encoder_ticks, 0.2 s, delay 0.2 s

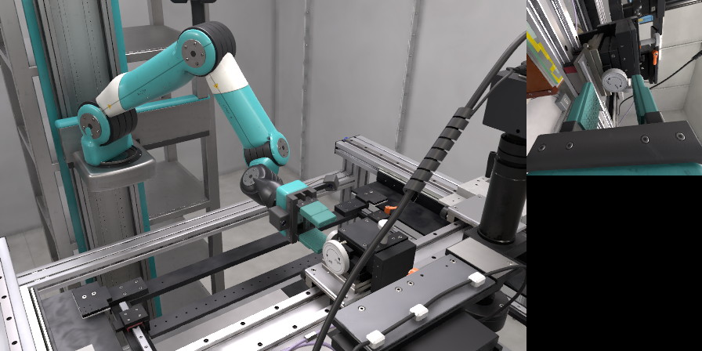R joints -31 51 105 52 -51 138, 829 78 1269, 100 1 -3, 3 -3 100, 44. Torso joints 923. Camera 1342 -365 1726, -75 48 -46, 54 84 -1
1697,2626,3240,2643,1472,3618,44,923

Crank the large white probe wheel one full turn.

1723,2553,3319,2520,1487,3021,49,923
